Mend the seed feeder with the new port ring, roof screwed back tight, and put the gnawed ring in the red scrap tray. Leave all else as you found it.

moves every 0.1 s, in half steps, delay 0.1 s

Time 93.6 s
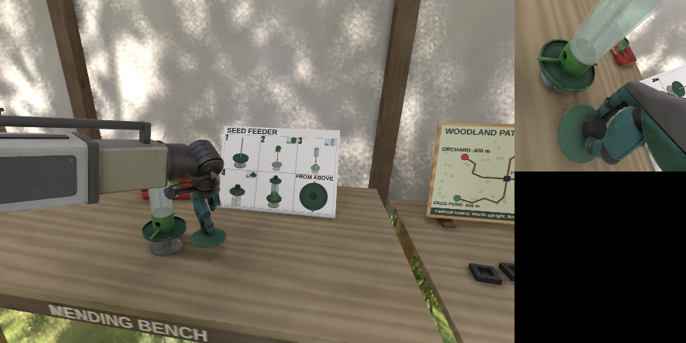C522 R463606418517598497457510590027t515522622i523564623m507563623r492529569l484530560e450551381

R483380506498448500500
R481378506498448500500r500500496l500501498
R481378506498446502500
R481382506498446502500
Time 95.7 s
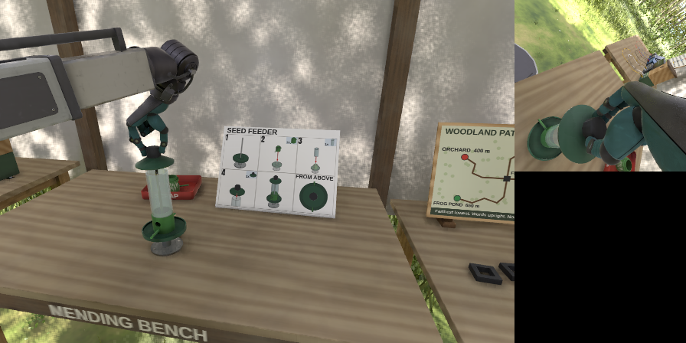C522 R431559426508599513400508500027t515522622i524564623m507563623r492528564l483531557e439511404

R498514500
R498514502
R500514502
hold
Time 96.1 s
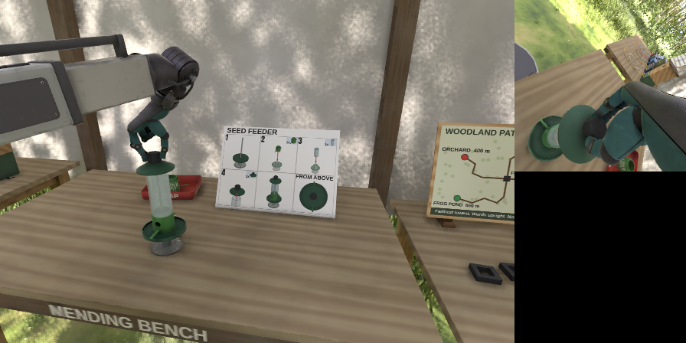C522 R431562426508599513400508500027t515522622i524564623m507563623r492528564l483531557e439513404

hold
R498502502500524500500
R499502504500554500500t503516496i499491498
R497502507500582500500
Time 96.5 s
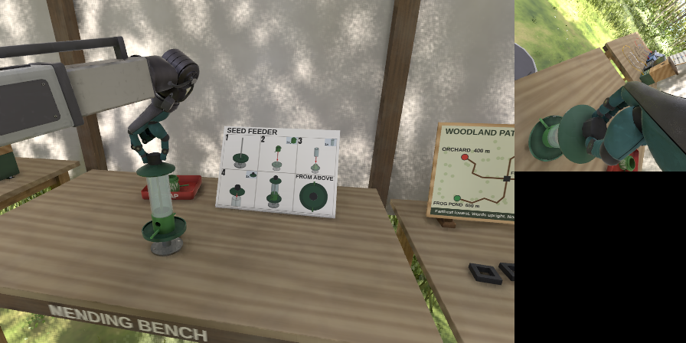C522 R431563426509599513401508506026t515522622i524564623m507563623r492528564l483531557e439514403

R499502506500602498500t504515496i499492498
R499502506500610498500m499493497
R501502506502612500500
R501502506502612500500t504516496
